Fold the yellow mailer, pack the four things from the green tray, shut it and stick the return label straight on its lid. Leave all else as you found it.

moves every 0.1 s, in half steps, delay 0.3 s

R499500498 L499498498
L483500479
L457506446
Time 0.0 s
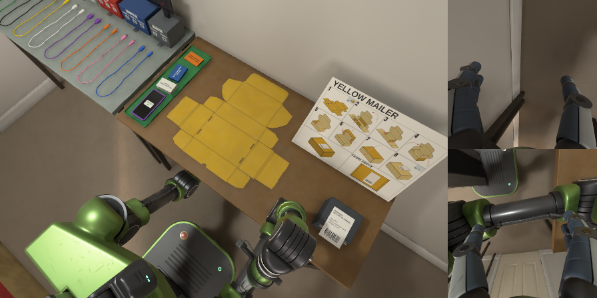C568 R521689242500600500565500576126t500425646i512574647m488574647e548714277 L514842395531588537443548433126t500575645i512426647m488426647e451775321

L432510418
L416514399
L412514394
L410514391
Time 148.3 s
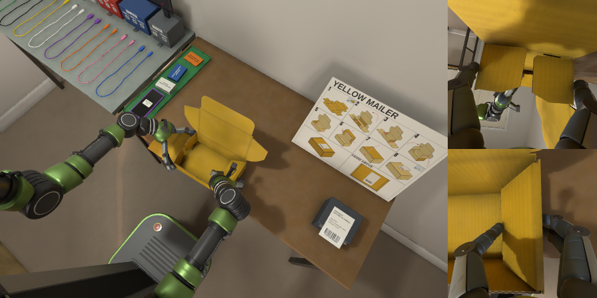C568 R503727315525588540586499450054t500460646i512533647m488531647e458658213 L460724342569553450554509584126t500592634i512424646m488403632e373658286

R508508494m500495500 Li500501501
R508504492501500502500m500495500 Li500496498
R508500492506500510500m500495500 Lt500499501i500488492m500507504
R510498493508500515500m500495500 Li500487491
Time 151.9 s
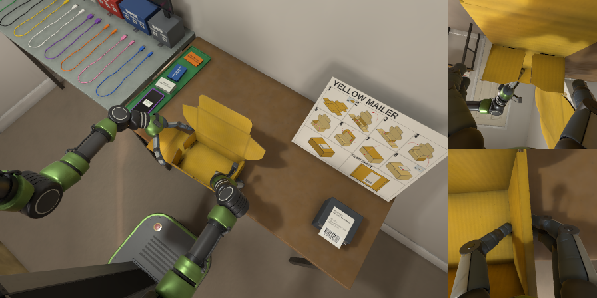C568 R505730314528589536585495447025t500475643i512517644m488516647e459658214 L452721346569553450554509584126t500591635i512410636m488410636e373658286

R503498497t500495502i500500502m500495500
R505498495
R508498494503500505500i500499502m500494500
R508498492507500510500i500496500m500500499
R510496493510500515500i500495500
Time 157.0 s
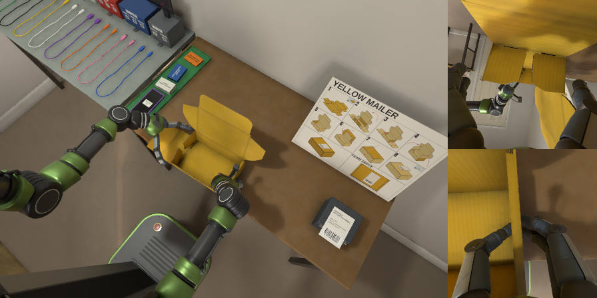C568 R507730313531588535584491447004t500482643i512503645m488502644e458658214 L453721346569553450554509584126t500591635i512410636m488410636e373658286

Rt500498500i500503500m500503500 L420498496559564511500t500488506i500513506m500512506
Rt500497500i500504500m500504500 L415500499561566511500t500489504i500512503m500512503
R499496498t500491501i500513500m500513501 L410502502562568509500t500491503i500510502m500511502
R499468498t500478502i500520501m500521502 L410502504562568507500t500487501i500513501m500513501
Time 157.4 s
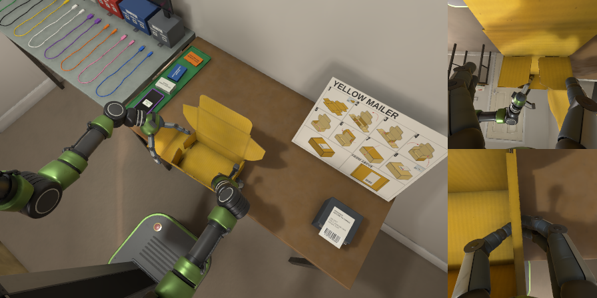C568 R507730313531588535584491447007t500480643i512505645m488504645e458658214 L445721346556565449570495571126t500580642i512422644m488421644e373658285

R499438496t500477502i500526502m500526502 L409504505561568505500t500487500i500512500m500512500
R504414495t500487501i500521501m500522501 L413504505562568501500t500489500i500511500m500512500
R508406492t500498500 L418504504561568498500t500489500i500511500m500511500
R515412490495502503500t500504500i500506500 L424504503561568497500t500488500i500512500m500512500
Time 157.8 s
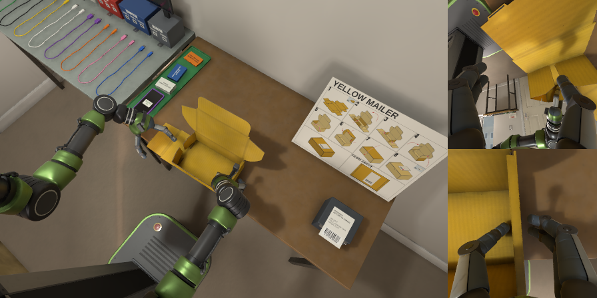C568 R507727312531588535584491447046t500461645i512524646m488524647e458658213 L429722347533585460593479531106t500563646i512440647m488439647e371658282

R521424485488502505500t500504500i500503500 L431504503562568495500t500489500i500512500m500512500
R526446482471504513500t500503500 L440504500561568490500t500489500i500511500m500512500
R527466479457506519500 L451504497562568486500t500499500i500501500m500501500
R521482483460506516500 L462504493561566482500t500493500i500505500m500505500
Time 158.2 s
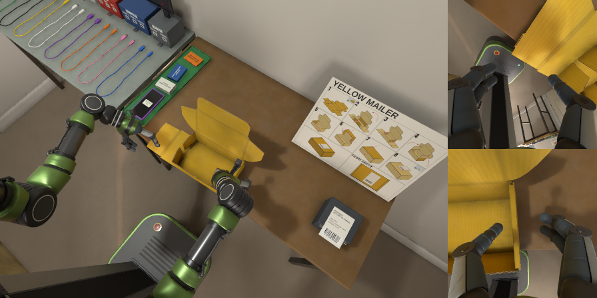C568 R508714311531589534584491447061t500459645i512536647m488537647e457658212 L417723348524595478596474493082t500551646i512452647m488452647e370658279

R514490487474504511500 L474506490562564478500t500497500i500503500
L483506487565562477500t500496500i500505500
L494506486568558473500t500495499i500504499m500504499
L502506486570554472500t500486498i500510499m500510499
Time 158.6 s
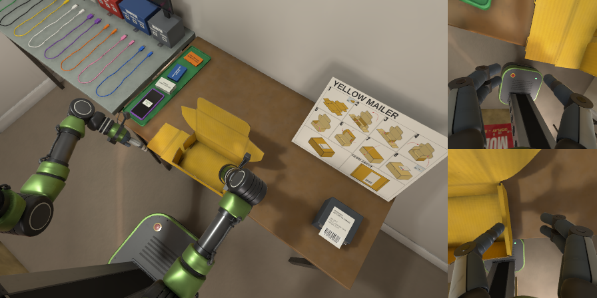C568 R512709308523596514584488446059t500461645i512537647m488537647e463658221 L409724348530595504581477446065t500542646i512460647m488460647e370658271

L512510489570552472500t500498500i500502500m500502500
L517514492574548473500i500498501m500497501
L521520498578544474500t500506501
L522528502581538477500m500497500
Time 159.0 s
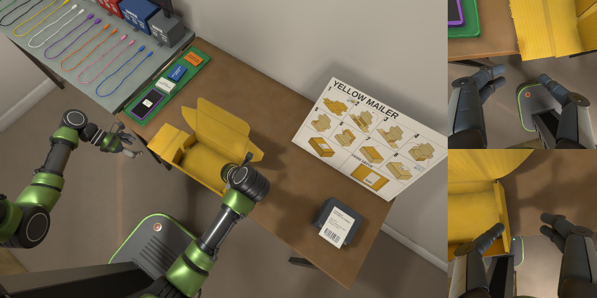C568 R513709307522597513584488446059t500461645i512537647m488537647e464658222 L409725347548584526558492419049t500533645i512466646m488467646e371657264

L521534506584532482500i500499500
L517546513586526491500
L514554518584522499500
R498500499 L508544515562514503500
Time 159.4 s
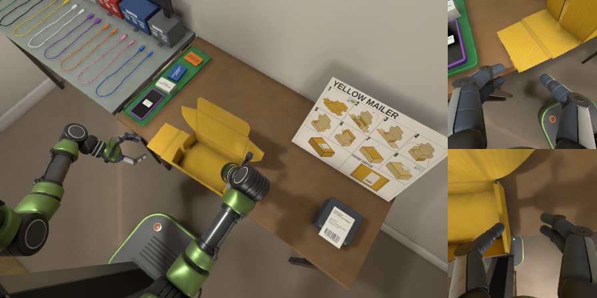C568 R513709308522597513584488446059t500461645i512537647m488537647e464658222 L413729348566560545539523411059t500539646i512463647m488462647e372656260

L504526509537508502500
hold
hold
hold
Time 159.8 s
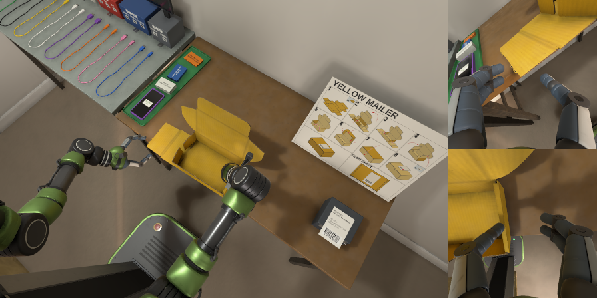C568 R513709308522597513584488446059t500461645i512537647m488537647e464658222 L415735351571541557532552421059t500539646i512463647m488462647e372656261

hold
R499506498
R498514499
R498520499
R498524499
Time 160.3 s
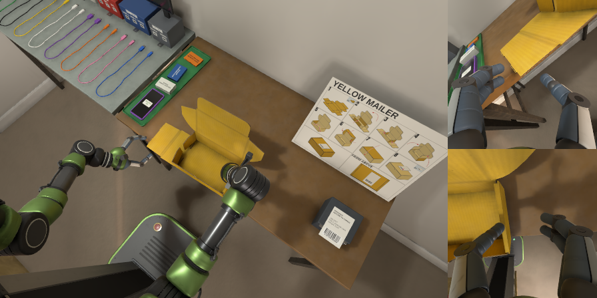C568 R513709308522597513584488446059t500461645i512537647m488537647e464658222 L415736351572539558532556423059t500539646i512463647m488462647e372656261

R498526499
R499526498
R499524498
hold
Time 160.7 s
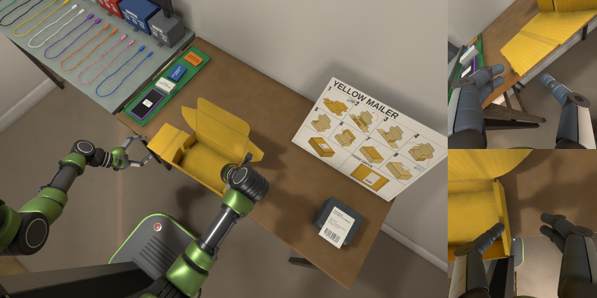C568 R512712308522597513584488446059t500461645i512537647m488537647e464658222 L415736351572539558531556423059t500539646i512463647m488462647e372656261

Rt500498501
Rt500497502
Rt500496502
Rt500495502
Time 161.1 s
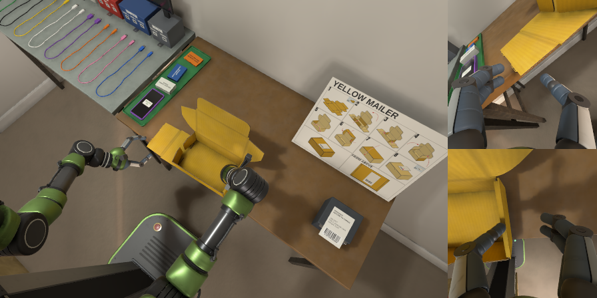C568 R512713308521597514584490446057t500464644i512537647m488537647e464658222 L415736351572539558532556423059t500539646i512463647m488462647e372656261

hold
Rt500495502
R502514494t500491502i500503500m500504500
R502498494t500486501i500507500m500507500
R499484498t500485501
R475480514t500486500
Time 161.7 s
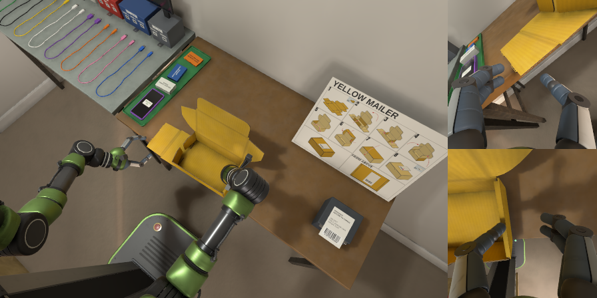C568 R512713308521597515584490446057t500463645i512537647m488537647e464658222 L415736351572539558532556423059t500539646i512463647m488462647e372656261

R452482530t500495500
R438512534496502499500t500504499
R439546531493502502500t500506499
R457582521
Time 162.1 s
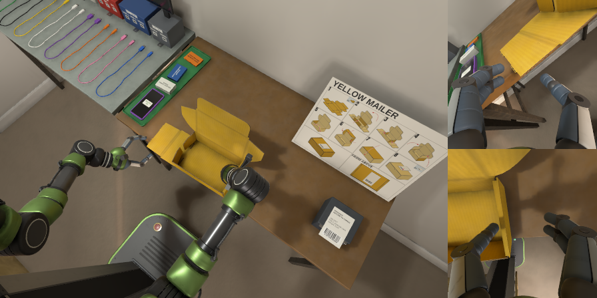C568 R511711309521597513584489446078t500448646i512544647m488543647e464658222 L416736351572539558531556423059t500539646i512463647m488462647e372656261

R475600514
R488590505t500501500
R496568499
R497548497
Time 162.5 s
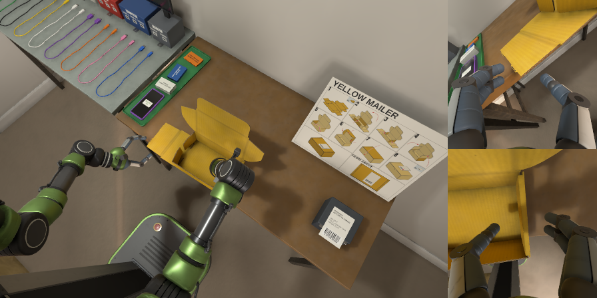C568 R503717314521597510583487446074t500453645i512544647m488544647e464658223 L415736351572539558532556423059t500539646i512463647m488462647e372656261

R499536498
R499524498
hold
R501516496t500499501 L500500500
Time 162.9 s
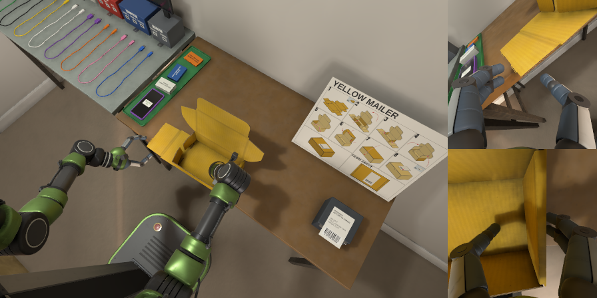C568 R502729314521597509583488446073t500454645i512544647m488544647e464658225 L416736351572539558531556423059t500539646i512463647m488462647e372656261

hold
hold
Rt500498502 L510500515
Rt500497502 L518498530
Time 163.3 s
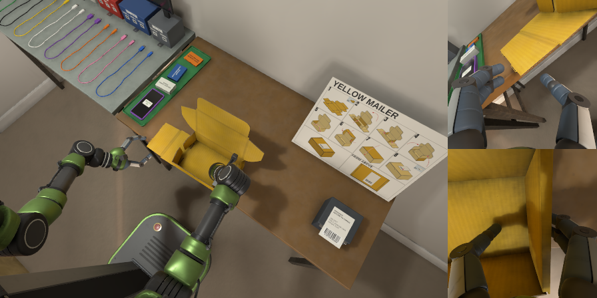C568 R501731315519597511583490446071t500456645i512544647m488544647e465658225 L415736351572539558532556423059t500539646i512463647m488462647e372656261

L524496540
L523490538
L515456527497502495500
Rt500496501 L510418515493502488500
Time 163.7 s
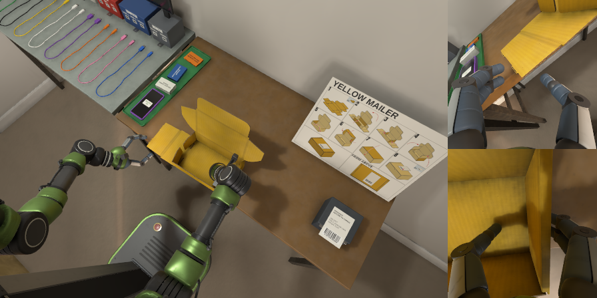C568 R501730315519598512584490446071t500456645i512544647m488544647e465658225 L416736353572539558532556423059t500539646i512463647m488462647e371657263

L515390504487502486500
L527382493480502488500
Rt500495501 L544384483474500495500
L559394475470498498500
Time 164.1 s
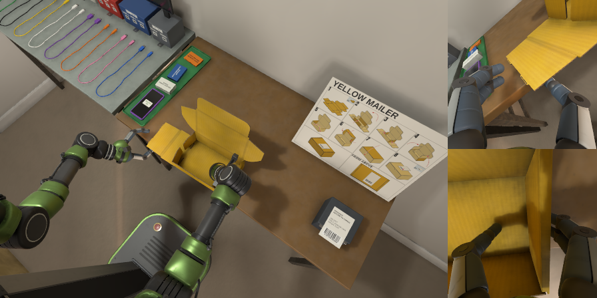C568 R501730315518598512584491446071t500456646i512544647m488544647e465658225 L419731358573538557532554422060t500539646i512463647m488462647e370657265

Rt500495500 L576408467462492502500
L586422462460490503500t500499499
Rt500495500 L588442461460488503500
L586460466464486502500
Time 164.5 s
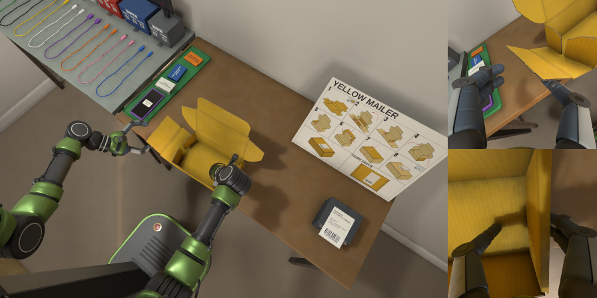C568 R501730315519598512584491446071t500456646i512544647m488544647e465658225 L426711355574543551535541416060t500540646i512462647m488462647e367656259

Rt500495501 L582478473466484503500
L579492477465482500500
L572508481452476499500t500500501
L565520485441470494500
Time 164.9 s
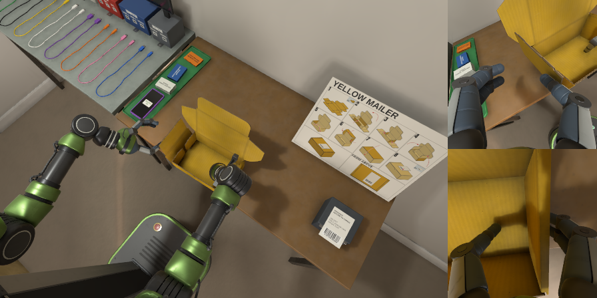C568 R501731315519598512584490446072t500455645i512544647m488544647e465658225 L438702349570554547539525412059t500538645i512462647m488462647e363655259

Rt500494501 L557532489432468489500t500501501
L550540491429468486500
L548550493430470482500t500503500
L545560494434474483500
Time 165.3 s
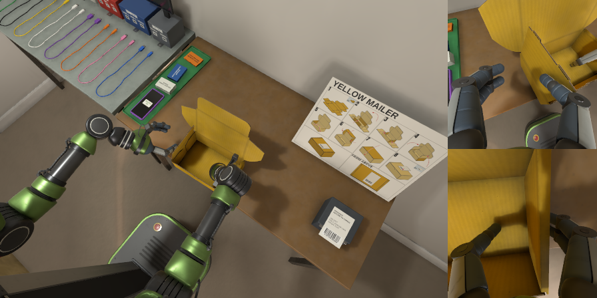C568 R501730315519598512584490446072t500455645i512544647m488544647e465658225 L451703346564566539552500415058t500537645i512462647m488462647e362657267

L540562492447486487500t500504500
L532558490464498496500
L523550484490500514500t500503500
L518540480512496532500
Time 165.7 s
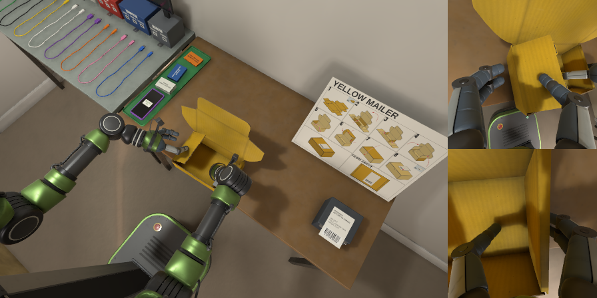C568 R501730315519598512584490446072t500455646i512544647m488544647e465658225 L457710344564573525563469428058t500537645i512462647m488462647e365658272

Rt500493500 L512534479530486548500
L509526482539478553500t500500501
L508514488532482540500t500499501
L504504495521488522500
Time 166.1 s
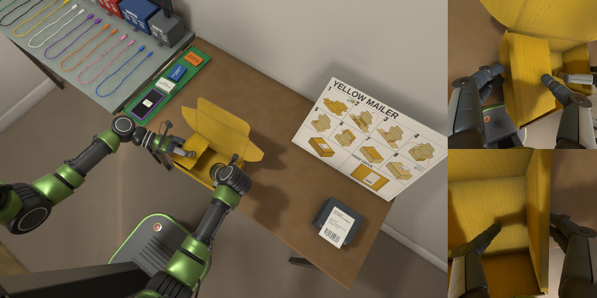C568 R501730315518598512584491446072t500455646i512544647m488544647e465658225 L462719341558579519567467434061t500541645i512462647m488462647e367658276

Rt500494501 L502500501t500499500
Lt500499500
Lt500498500
hold
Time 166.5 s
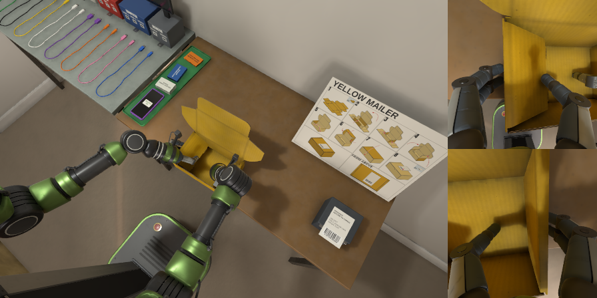C568 R502731314519598512584490446073t500454645i512544647m488544647e465658225 L462722340539585536577491437061t500540646i512462647m488462647e364658275

L499504502t500500499i500504500m500504500
L498512506500496506500i500505500m500505500
L497522510501492513500i500505500m500505500
L499528510499490518500i500500499m500505500
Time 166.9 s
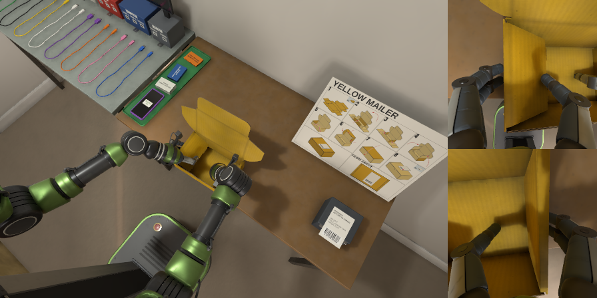C568 R502730315519598512584491446072t500455646i512544647m488544647e465658225 L462722340538585538578493438061t500540646i512463647m488462647e364658275

L499530510499488518500m500505500
L497526510499488516500i500498500m500505500
L495522509499488512500t500500501m500505500
L495518509499490510500m500505500
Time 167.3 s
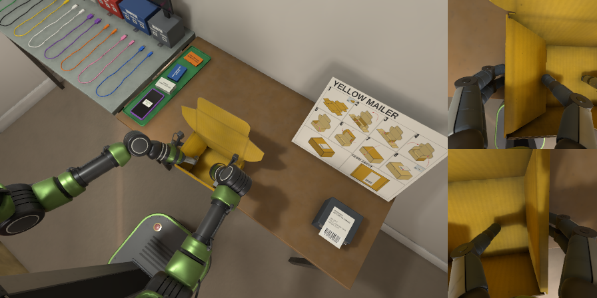C568 R502730315519598512584490446072t500455646i512544647m488544647e465658225 L462725341529587539581499441056t500541645i512466646m488469647e366658277

L494516507502494509500m500505500
L492512506m500505500
L492508506501500502500m500505500
L490504507497500497500m500505500
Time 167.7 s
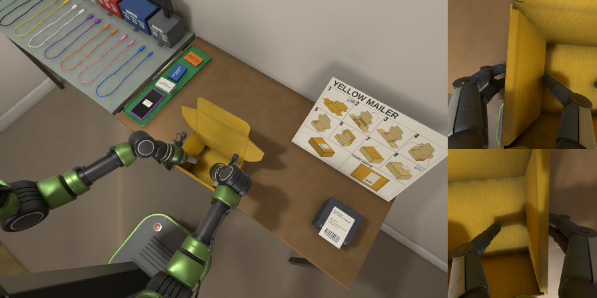C568 R502730315519598512584491446072t500455646i512544647m488544647e465658225 L461729342522589540584504446055t500542646i512465647m488475647e367658279

L490502507494500490500m500505500
L488500507490500485500t500500499m500505500
L488498507488500482500m500505500
L487498509487500480500t500500499m500505500
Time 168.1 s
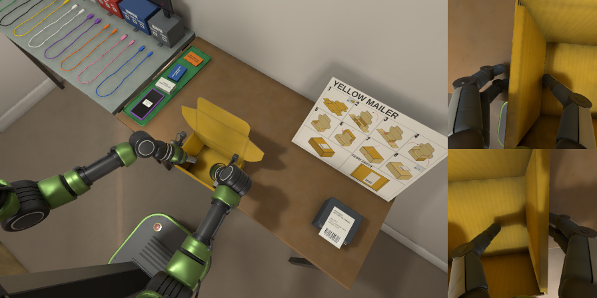C568 R502730315518598512584491446072t500455646i512544647m488544647e465658225 L460729343522589540584504446053t500542646i512465647m488480647e367658279

L489498509487500480500t500499500m500505500
Rt500494500 L490498507487500480500m500505500
L492498506490500483500t500499501m500505500
Lm500505500
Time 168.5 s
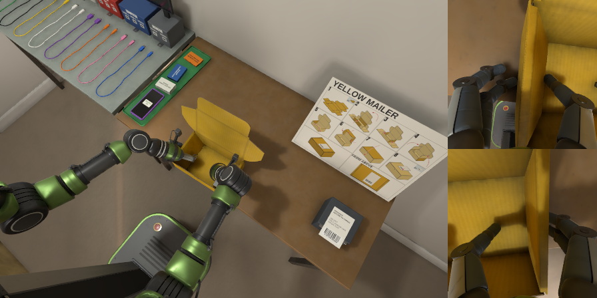C568 R502730315518598512584491446072t500454646i512544647m488544647e465658225 L458729344532589533584491446052t500545645i512465647m488486647e366658277

L497500503499500498500t500499500m500506500
L500504500509500513500t500495499i500504499m500503498
L504506499517500528500t500484498i500511498m500509495
L505508497523500536500t500475496i500517496m500514492
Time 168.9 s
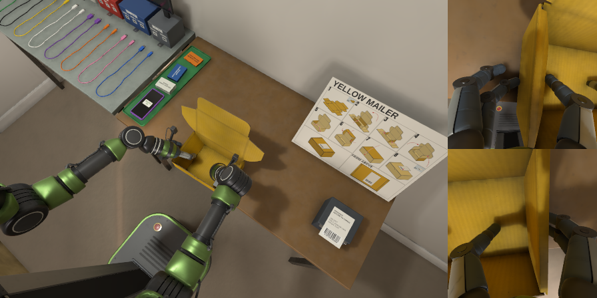C568 R502731315519598512584491446073t500454645i512544647m488544647e465658225 L457729344538588530583482446052t500547646i512465647m488490647e366658276

Rt500494501 L505506497523500536500t500477496i500515496m500516492
L505504497516498525500t500481496i500516497m500521492
Lt500483496m500524490
Lt500483497i500508499m500527489
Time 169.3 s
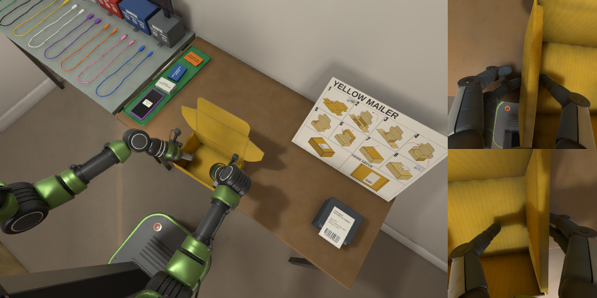C568 R502731315519598512584490446072t500455645i512544647m488544647e465658225 L458730345524589539584501446029t500532644i512480643m488493645e367658278

L498506501501500502500t500482496i500506499m500528487
Li500505499m500529485
Lt500481495
Rt500494501
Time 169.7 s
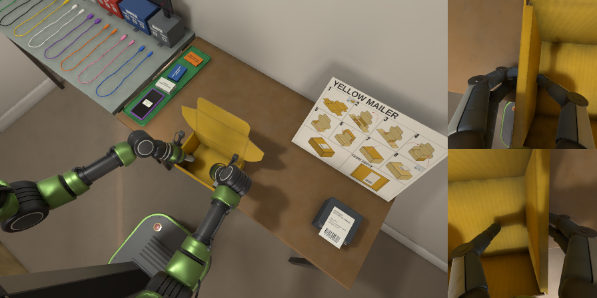C568 R502730315519598512584490446072t500455645i512544647m488544647e465658225 L458729344518589542584508446021t500530644i512490642m488494648e367658278

hold
hold
hold
hold
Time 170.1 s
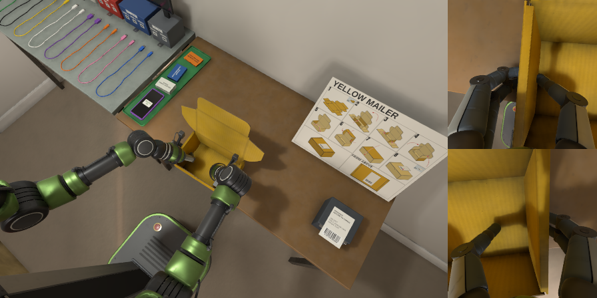C568 R501730315519598512584490446072t500455646i512544647m488544647e465658225 L458729344518589543584509446019t500529644i512491642m488495648e367658278

Lt500486496m500528484
hold
L502506499
Rt500493500
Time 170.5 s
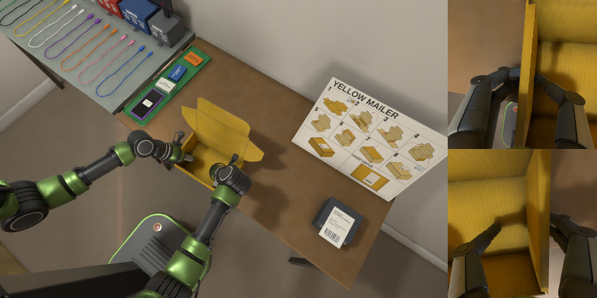C568 R501730315519598512584490446072t500455646i512544647m488544647e465658225 L457729345518589543584509446013t500525643i512493642m488496647e367658278

hold
L502504499495500495500
Rt500493500 L501502498490500485500
L500500500484500477500
L500498500480500469500t500489497i500502499
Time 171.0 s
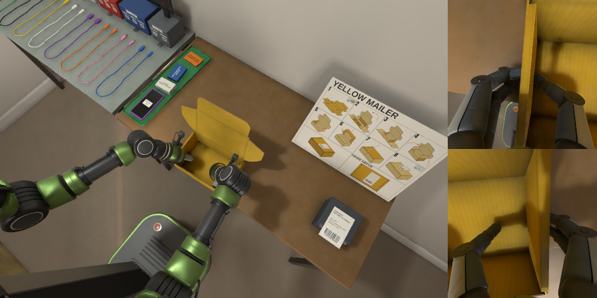C568 R501730315519598512584490446072t500455646i512544647m488544647e465658225 L457730345518589543584509446013t500525643i512493641m488497647e367658278

Rt500492501 L500496500480500469500t500490498i500499500
L500494500482500470500t500491498
L502494499486498475500
L504494499
